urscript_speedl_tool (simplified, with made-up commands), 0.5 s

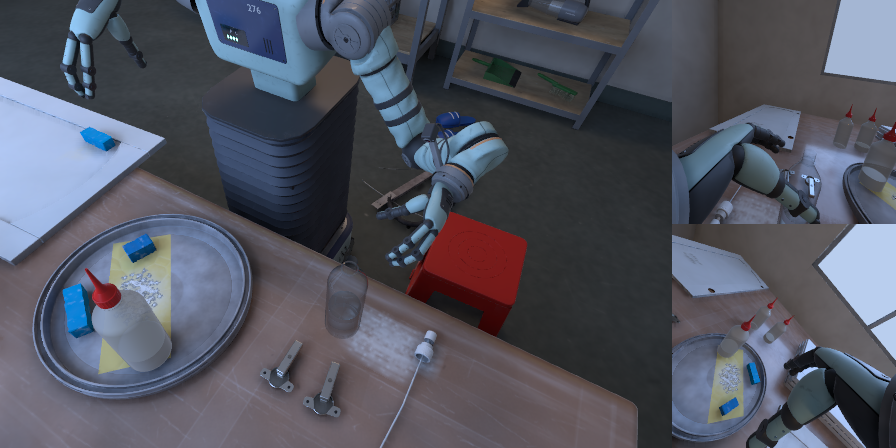R -309 312 537, 0 100 0, -48 0 -88, 81, tips 13 -10 103, 18 89 104, 3 90 105. L 103 465 377, -82 55 -13, -9 11 99, 80, tips 13 7 104, 18 -86 105, 4 -86 105. Camera 679, 4 76 65, 100 -5 0

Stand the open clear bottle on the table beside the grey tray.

right: speedl(in_tool([0.000, 0.000, 0.000, 0.00, 0.00, 0.00]), a=5)
right: rq_move(0)
right: set_thumb([0.000, 0.000, 0.000])
right: set_index([0.000, 0.000, 0.000])
right: set_middle([0.000, 0.000, 0.000])
left: speedl(in_tool([-0.142, -0.023, 0.057, 0.26, 0.62, -0.32]), a=5)
left: rq_move(1)
left: set_thumb([0.000, 0.000, 0.000])
left: set_index([0.000, 0.000, 0.000])
left: set_middle([0.000, 0.000, 0.000])
